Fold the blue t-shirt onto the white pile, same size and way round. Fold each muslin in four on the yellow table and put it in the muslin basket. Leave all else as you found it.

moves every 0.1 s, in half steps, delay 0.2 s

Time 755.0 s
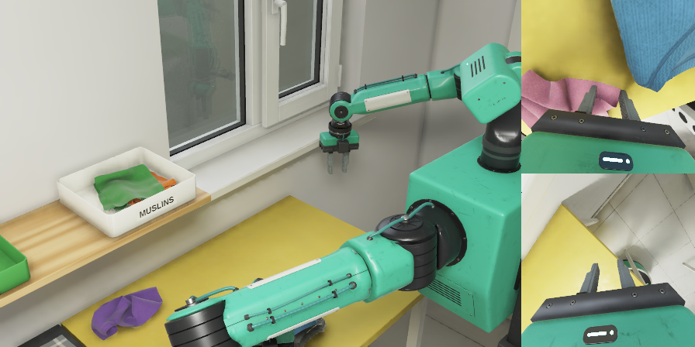C529 R558745688500600500598500521034e647663672 L503782521500600500599500512039e477681443

L502500499500500500497
hold
L502500499500500500497
hold
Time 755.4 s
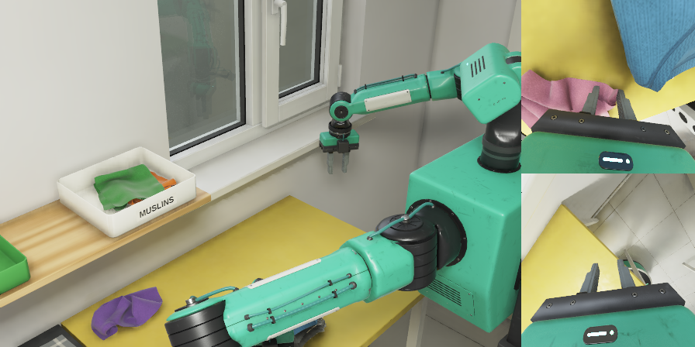C529 R558745688500600500598500521034e647663672 L503782521500600500599500512033e477681443

L502500499500500500497
hold
L502500499500500500497
hold
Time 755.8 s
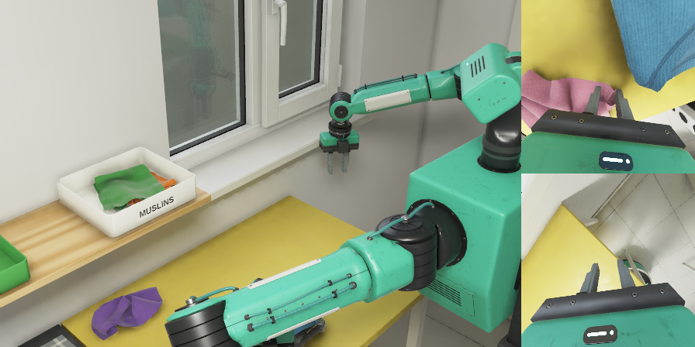C529 R558745688500600500598500521034e647663672 L503782521500600500599500512027e477681443

L502500499500500500497
hold
L502500499500500500497
hold
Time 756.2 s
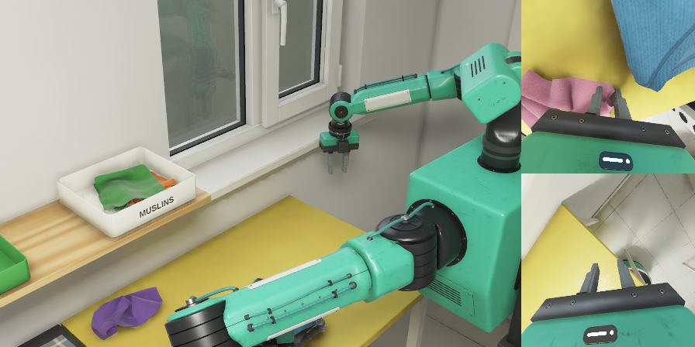C529 R558745688500600500598500521034e647663672 L503782521500600500599500512021e478681443

L502500499500500500497
hold
L502500499498500501497
hold
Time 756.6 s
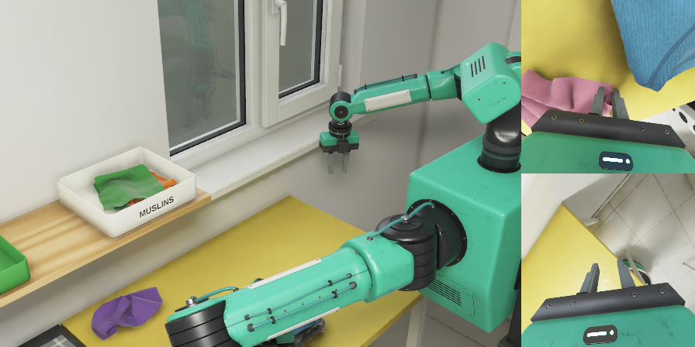C529 R558745688500600500598500521034e647663672 L503782520500600500599500512015e478681443

L503500501500500500497
hold
L502500499500500500497
hold
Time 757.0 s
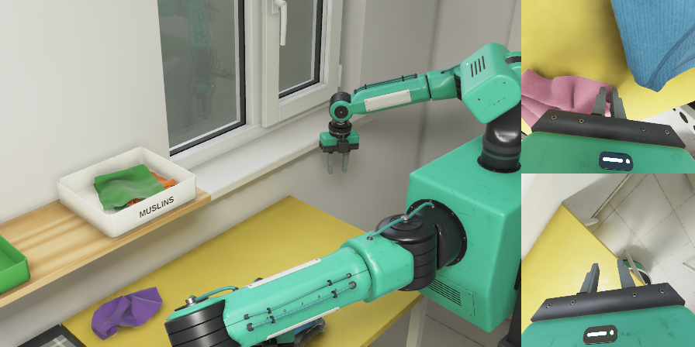C529 R558745688500600500598500521034e647663672 L503782521500600500599500512009e477681444

L500500500500500500497
hold
hold
L502500499
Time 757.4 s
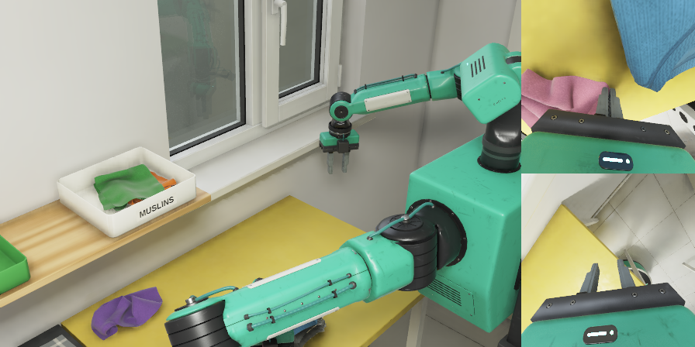C529 R558745688500600500598500521034e647663672 L503782521500600500599500512002e477681444

hold
L502500499501500502508
hold
L502500499500500500500
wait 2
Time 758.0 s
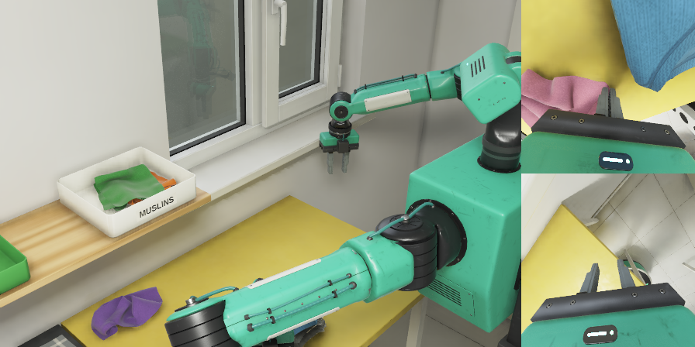C529 R558745688500600500598500521034e647663672 L503782520500600500599500512002e477682443

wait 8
L502500499500500500490
hold
hold
hold
hold
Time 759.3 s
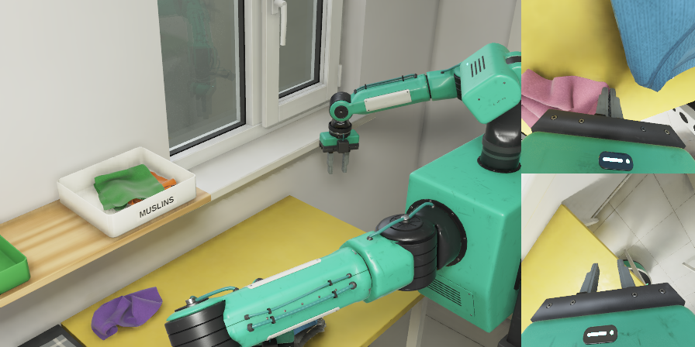C529 R558745688500600500598500521034e647663672 L503782520500600500599500512002e477681443

L494484499
L488470496
L485460496
L484458494
L482456495
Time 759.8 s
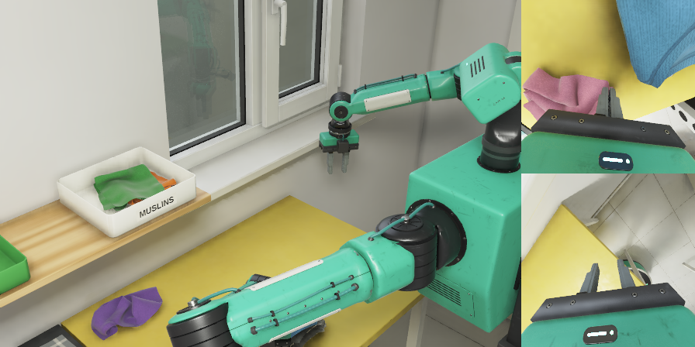C529 R558745688500600500598500521034e647663672 L501778520500600500599500512002e479680441

L481454496
L480450499
L480448499
L480446499500498500500
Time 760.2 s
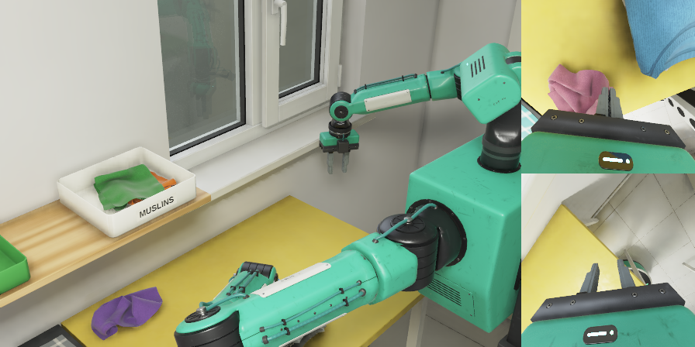C529 R558745688500600500598500521034e647663672 L496768519500600500599500512002e482678435

L480444499
L480442502498498501500
L476438504
L476436504500498500500
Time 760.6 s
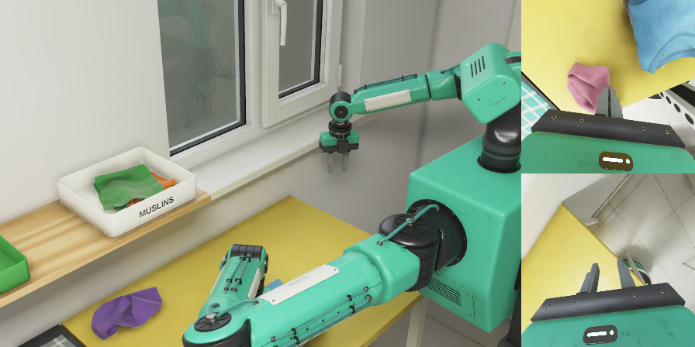C529 R558745688500600500598500521034e647663672 L492756519500600500599500513002e486677430

L476436504500496500500
L475432505
L475430505500498500500
L476428507500498500500
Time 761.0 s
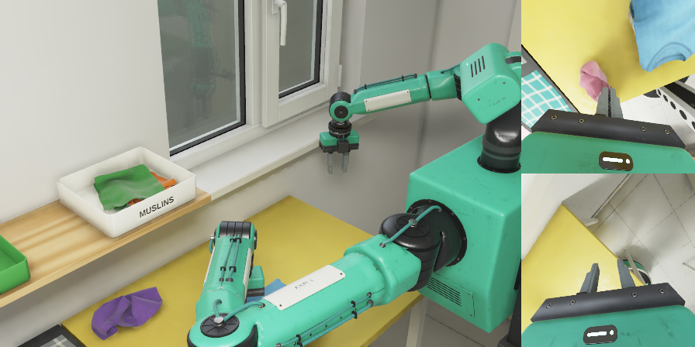C529 R558745688500600500598500521034e647663672 L486742520500600500599500515002e487676428

L478426510
L482426512498498501500
L485424513498496501500
L487418513
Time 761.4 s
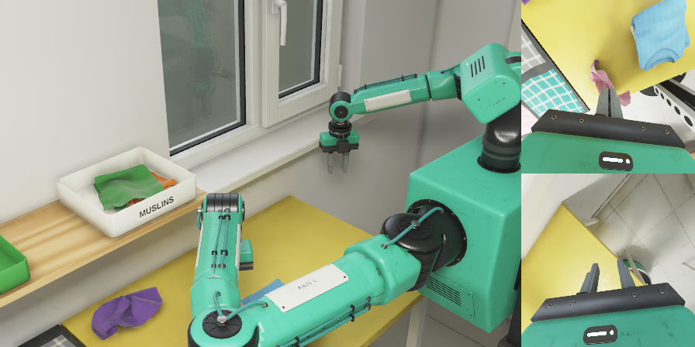C529 R558745688500600500598500521034e647663672 L480726522500600500599500516002e487674429

L490414514500498500500e485476525
L496410515e482472527
L499406516501498502500e482468534
L501404519500496500500
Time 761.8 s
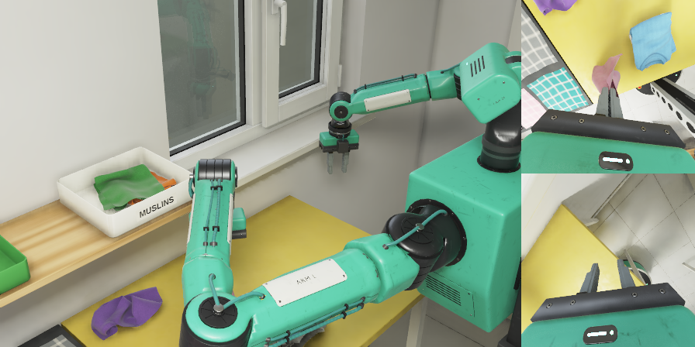C529 R558745688500600500598500521034e647663672 L478708525500600500598500518002e483671433

L503404522
L504410524498498501500
L506418523
L506428527500498500500
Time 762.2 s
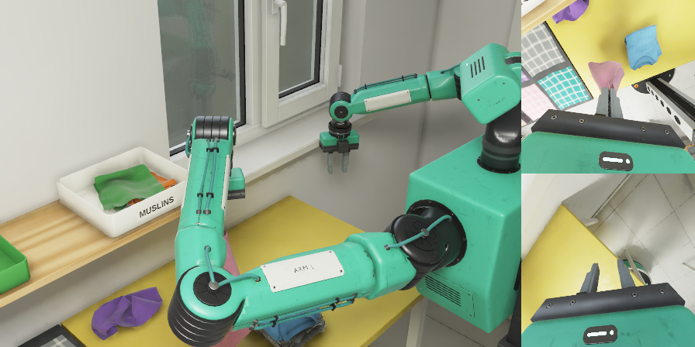C529 R558745688500600500598500521034e647663672 L478687529500600500598500520002e480664440

L509440530
L512448538500496500500
L517456549e489456554
L526462562501496502500
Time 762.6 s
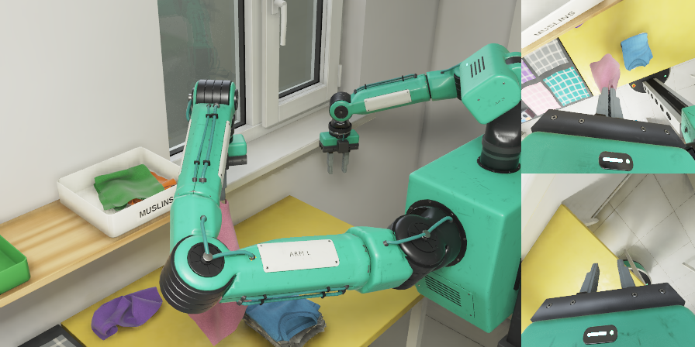C529 R558745688500600500598500521034e647663672 L479672536500600500598500521002e476656450

L535464573501494502500e493444571
L541466581e499436576
L544470586500496500500e502440584
L547476589500496500500e502452588
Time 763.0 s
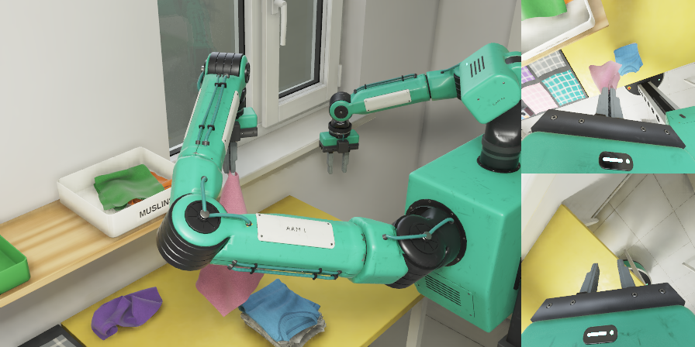C529 R558745688500600500598500521034e647663672 L485664550500600500597500524002e474646463

L545480590503496501500e505460591
L542488585503496501500e507468585
L538494580500496500500
L534500578500496500500
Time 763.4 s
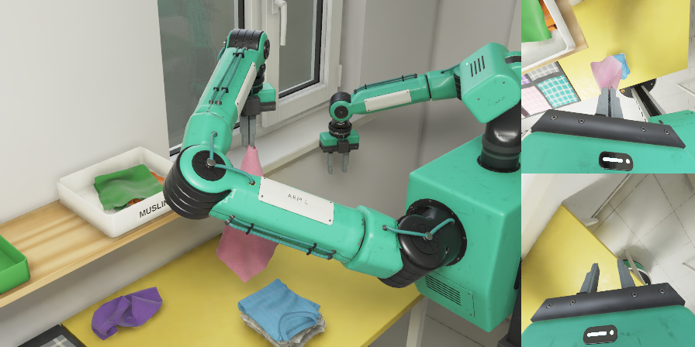C529 R558745688500600500598500521034e647663672 L494659570500600500596500527002e475634482

L534502578503496501500
L532504578503496501500e517484578
L532504578501496502500e523484579
L530506576501496502500e523490579
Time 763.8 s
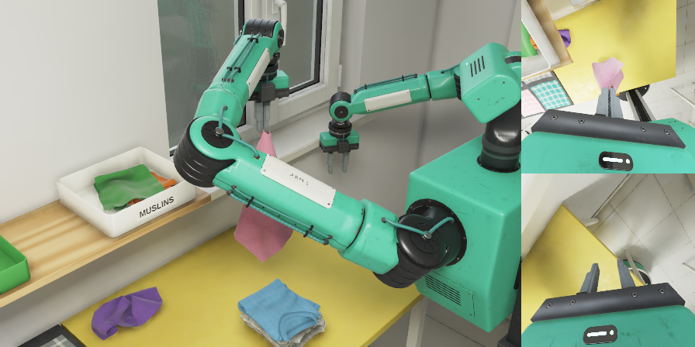C529 R558745688500600500598500521034e647663672 L502660588500600500595500530002e478629499

L530508576502496499500e523496579
L529510574502496499500e526498577
L528510573501496502500
L527510571501496502500
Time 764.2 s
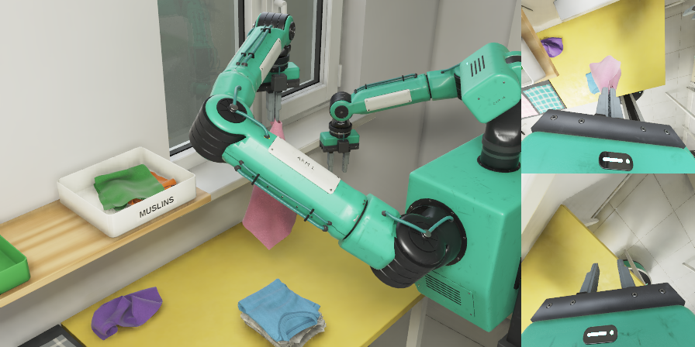C529 R559745688500600500598500521034e647663672 L508661606500600499594500533002e483626516

L526510570503496501500
L524512566503496501500
L523512562500496500500e535506566
L522512560500496500500e539506563
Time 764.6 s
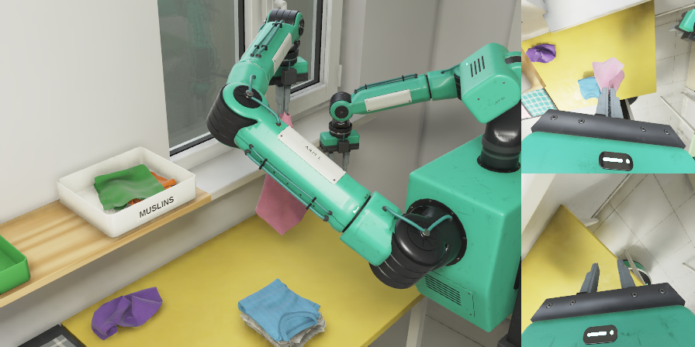C529 R559745689500600500598500521034e647663672 L514664622500600500593500536002e490626532

L521514559e538510559
L520518554501498502500
L519520552
L517524549503498501500
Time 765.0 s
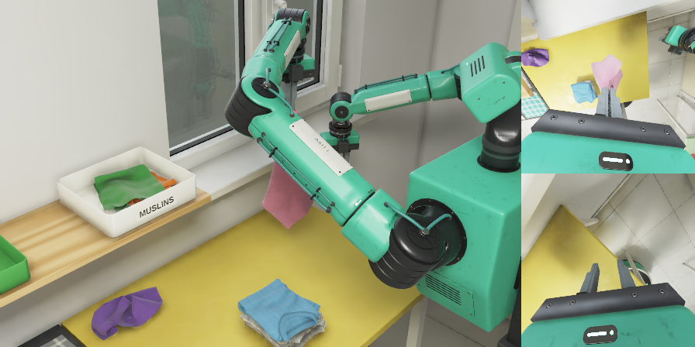C529 R559745689500600500598500521034e647663672 L519668636500600499593500538002e498628545

L514526546
L515528543
L514530541501498502500
L513532540
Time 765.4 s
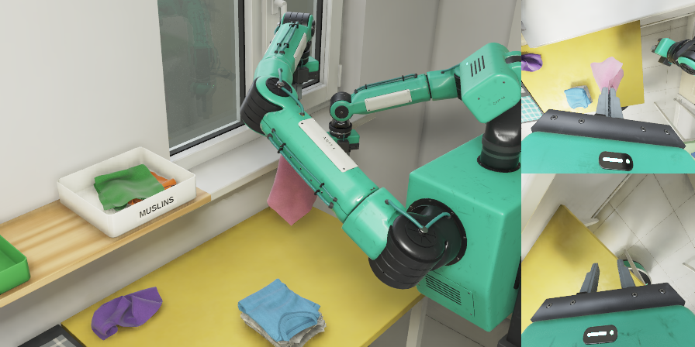C529 R559745689500600500598500521034e647663672 L523673648500600500592500539002e505632556

L513530537
L511530534502498499500
L509528530e535522537
L509526528
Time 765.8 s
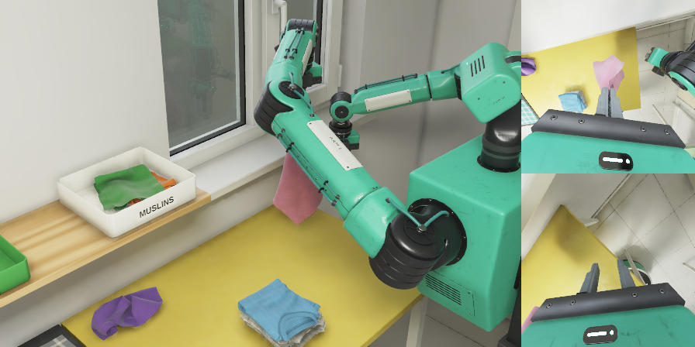C529 R559745689500600500598500521034e647663672 L526681657500600499592500540002e512637564

L509522523501498502500
L505512514
L501502502
hold
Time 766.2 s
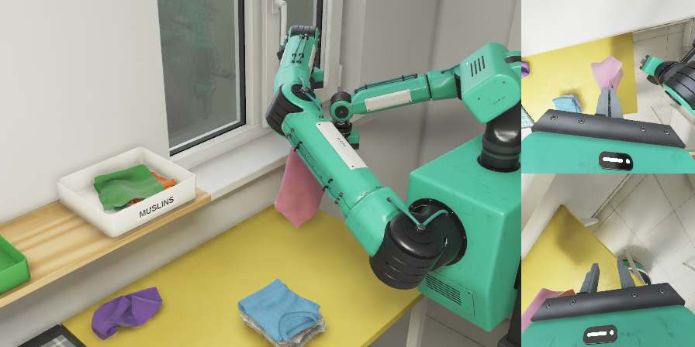C529 R559745689500600500598500521034e647663672 L528686664500600500591500541002e518641571

hold
hold
hold
L499498496
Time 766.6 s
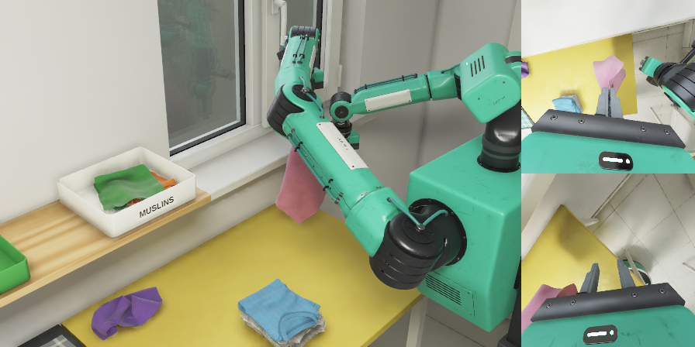C529 R559745688500600500598500521034e647663672 L527687664500600500591500541002e519642571

L498498494
hold
hold
hold
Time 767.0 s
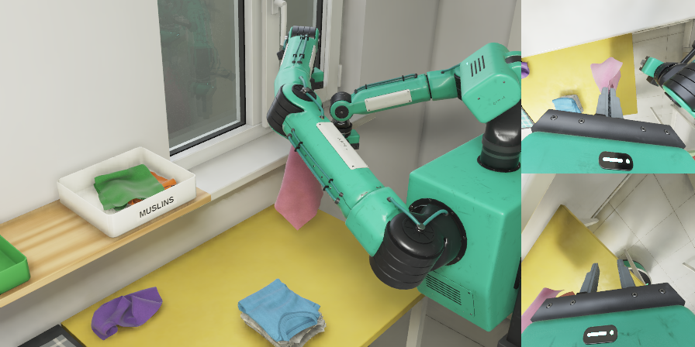C529 R559745689500600500598500521034e647663672 L527687664500600500591500541002e518642571

hold
hold
hold
hold
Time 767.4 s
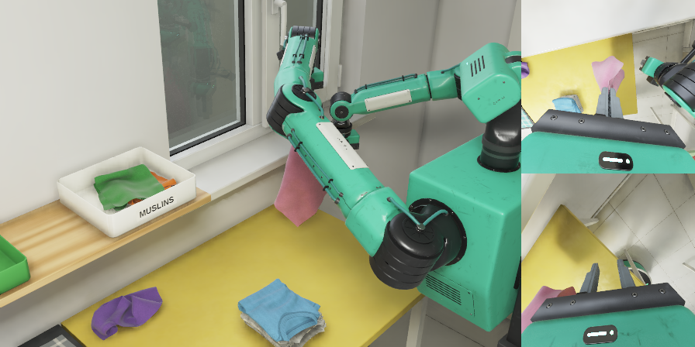C529 R559745689500600500598500521034e647663672 L527687664500600500591500541002e518642571

hold
hold
hold
hold
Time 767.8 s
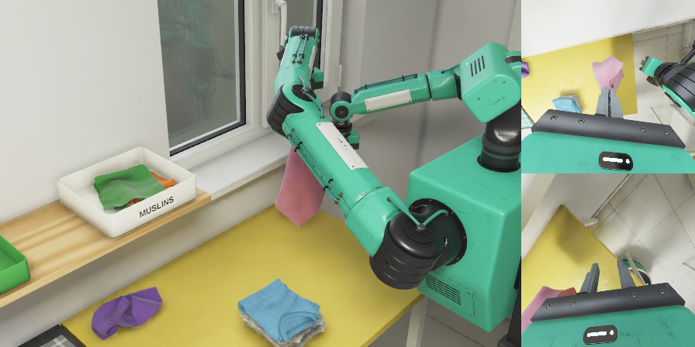C529 R559745689500600500598500521034e647663672 L527687664500600500591500541002e518642571

hold
hold
hold
hold
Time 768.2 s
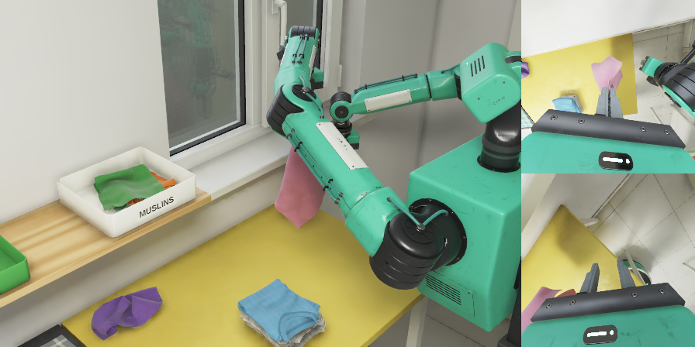C529 R559745689500600500598500521034e647663672 L527687664500600500591500541002e518642571

hold
hold
hold
hold
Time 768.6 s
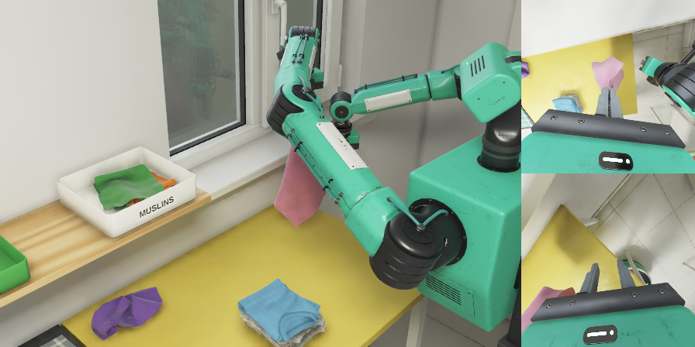C529 R559745689500600500598500521034e647663672 L527687664500600500591500541002e518642571

hold
hold
hold
hold
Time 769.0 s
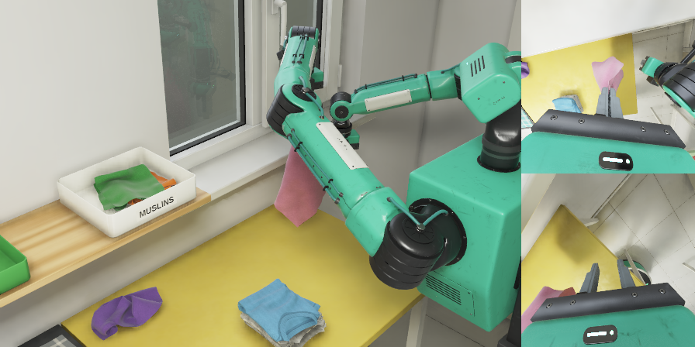C529 R559745689500600500598500521034e647663672 L527687664500600500591500541002e518642571

hold
hold
hold
hold
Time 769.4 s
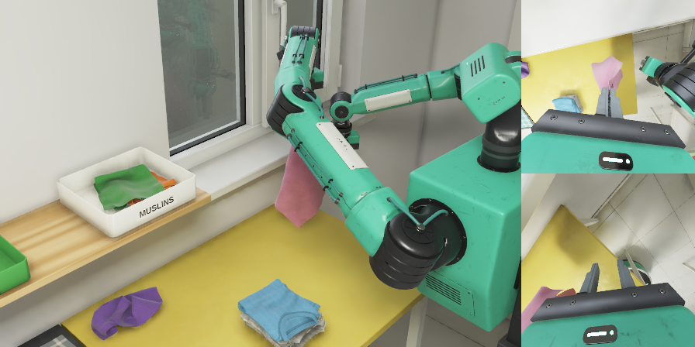C529 R559745689500600500598500521034e647663672 L527687664500600500591500541002e518642571

L502510492
L502524489
L501530487
L504532488
L505534487
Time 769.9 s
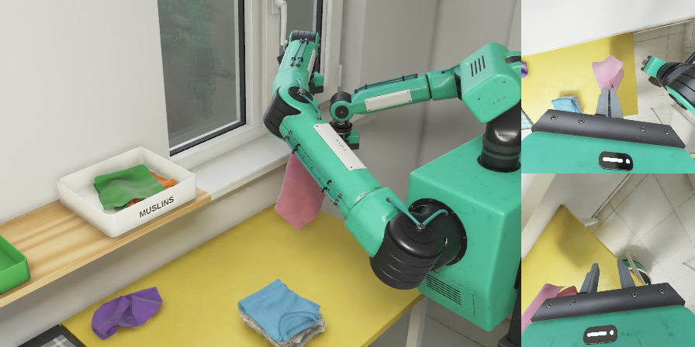C529 R559745689500600500598500521034e647663672 L528690663500600500591500541002e517643570

L506536484
L506538481e485514496
L505540479e484510491
L507540478
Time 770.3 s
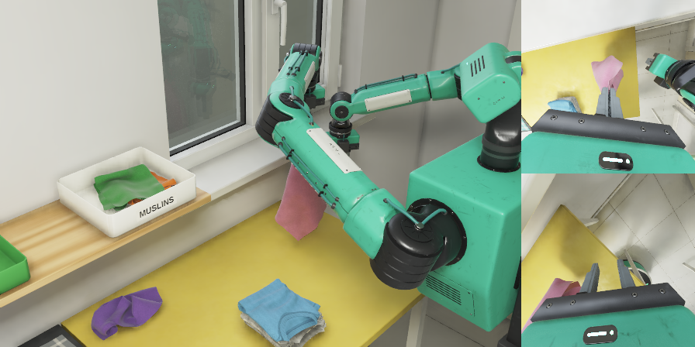C529 R559745689500600500598500521034e647663672 L529698660499600500591501541002e512646569

L509542477503500501500
L509544477
L511546473506500501500
L511546470506500501500
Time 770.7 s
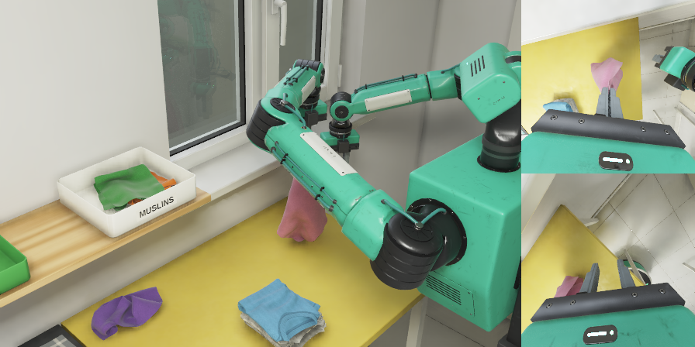C529 R559745689500600500598500521034e647663672 L530708656499600501591500541002e507647566

L513544469506500501500
L512548468504500502500e482512488
L513550467505500504500e484508487
L515546465507500503500e481512486
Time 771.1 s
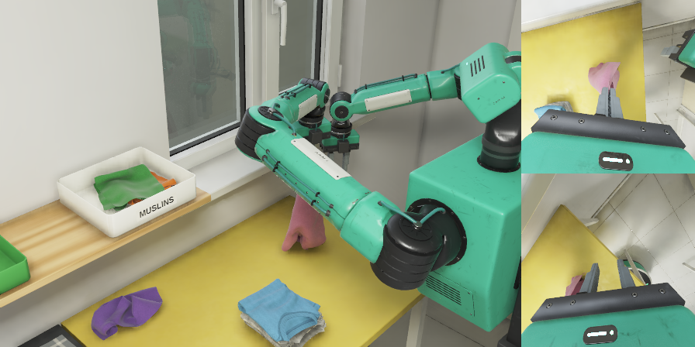C529 R559745688500600500598500521034e647663672 L533719651498600505591500541002e501651562

L516548463506500501500e481516486
L514548464506500501500
L514548464
L516546463504500502500
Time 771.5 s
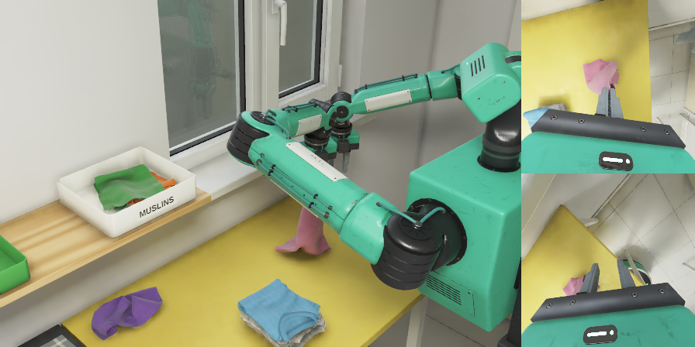C529 R559745689500600500598500521034e647663672 L536730644495599509591500541002e497652558

L516548460504500502500
L516546460506500501500e490512492
L514546461506500501500
L516544460504500502500
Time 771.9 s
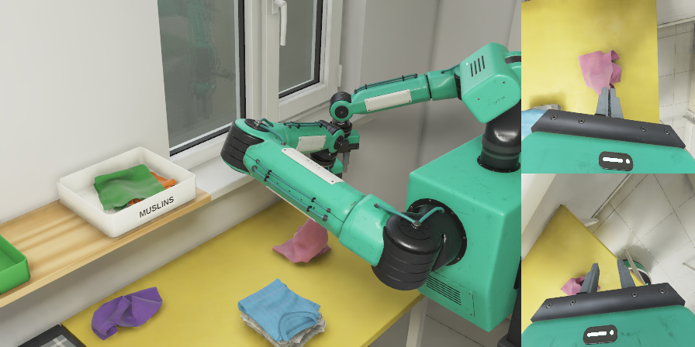C529 R559745689500600500598500521034e647663672 L539741636494599512591500541002e494655556

L516544460504500502500
L516542460504500502500
R501498497 L515542458504500502500
L516540460506500501500e497512499
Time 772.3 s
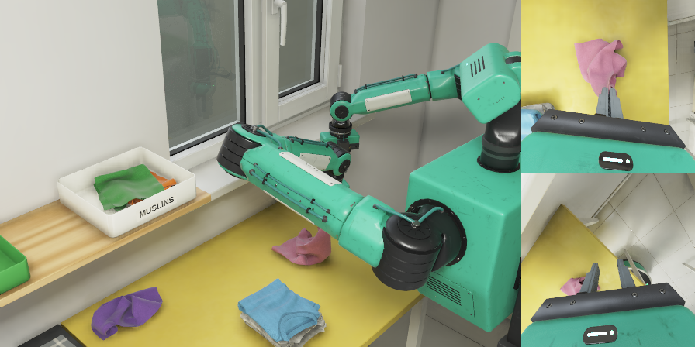C529 R559745689500600500598500521034e647663672 L543751628492598516591500541002e492658555

L516536460e498514501
L519534460504500502500
L516534460504500502500
L516532460503500501500
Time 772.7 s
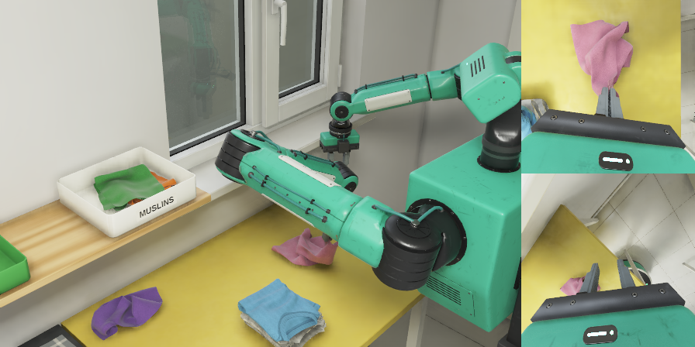C529 R559745689500600500598500521034e647663672 L546760619491598519591500541002e491660554

L514530461503500501500
L516530463
L517526464504500502500e499516503
L515524465
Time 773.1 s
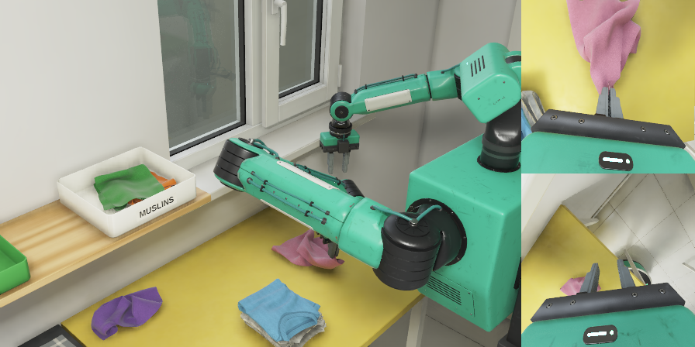C529 R559745689500600500598500521034e647663672 L550768611490597522591500541002e490665554

L513524467503500501500
L513522469
L513518469503500501500
L512516472
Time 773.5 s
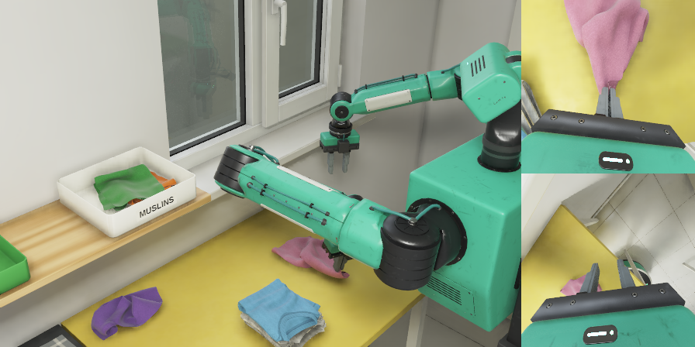C529 R559745689500600500598500521034e647663672 L553773604489597523591500541002e490669554

L510514476501500502500
L505508487
L501502494
hold
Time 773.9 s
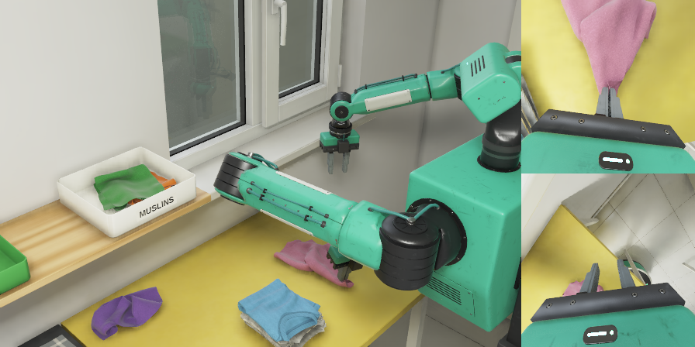C529 R559745689500600500598500521034e647663672 L555777599489596525591500541002e490674554

L501498497
R499498496500500500508 L501498497
R495500489500498500500 Le501494502
R491504480500496500500
R486506469500494500500
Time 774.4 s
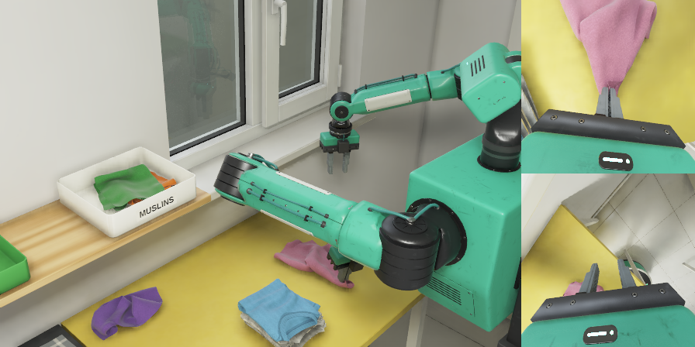C529 R559745688500600500598500521042e647663672 L555777599488596525591500541002e490674554

R482508464500492500500e473498496
R478514457500490500500
R474516452500490500500
R475520449500490500500
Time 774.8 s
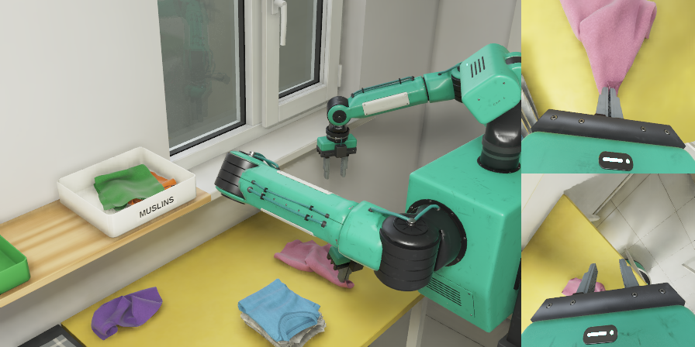C529 R556747683500600500597500525042e644663671 L555777599489596525591500541002e490673555

R474520448500488500500
R473522446500488500500
R474524445500488500500e460512491
R474526445500488500500e462510490
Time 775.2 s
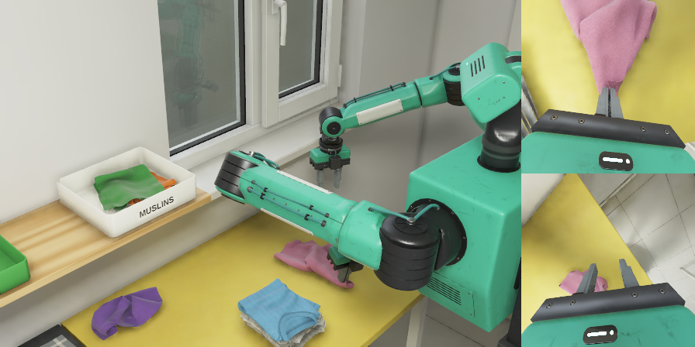C529 R550752673500600499594500533042e638666670 L555777599489596525591500541002e490673555

R474526445501488502500e462514490
R475530447501488502500
R478530450500490500500
R480530453500490500500
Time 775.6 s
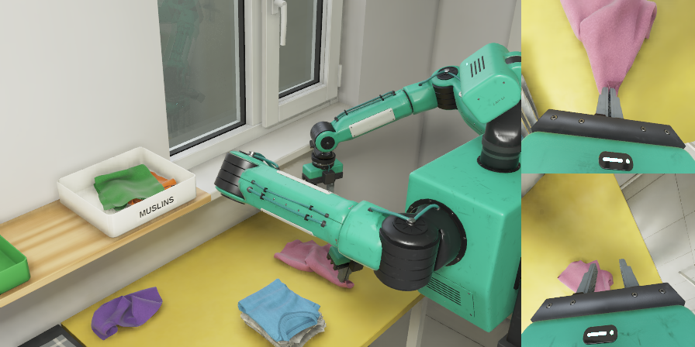C529 R544758661500600500591500542042e630668668 L555777599489596525591500541002e490673555

R481528458500490500500
R483526461500492500500
R486522466500492500500e470516489
R491518472500494500500e477512491
